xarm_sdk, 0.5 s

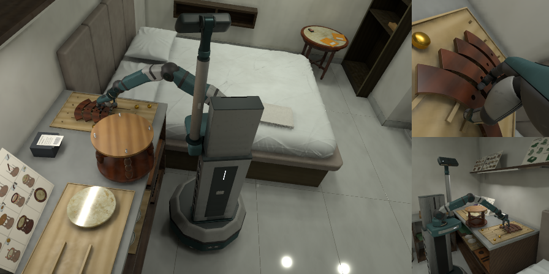R 364 665 820, 12 -4 -99, 27 96 0, 28, tips 15 17 124, 16 77 125, 7 43 74. Base. Camera -1088 397 2048, 68 -19 -71, -16 -98 11
arm.set_servo_cartesian([363.9, 665.1, 819.9, -179.8, 7.1, 164.2])
arm.set_gripper_position(250)
arm.move_thumb(14.9, 16.8, 124.4)
arm.move_index(15.5, 76.9, 125.4)
arm.move_middle(6.6, 43.2, 74.3)
base.move(0.0, 0.0, 0.0)

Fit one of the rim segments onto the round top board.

arm.set_servo_cartesian([363.8, 665.1, 808.7, -179.9, 7.1, 164.3])
arm.set_gripper_position(242)
arm.move_thumb(14.9, 19.2, 124.4)
arm.move_index(14.5, 74.3, 125.4)
arm.move_middle(6.6, 43.1, 74.3)
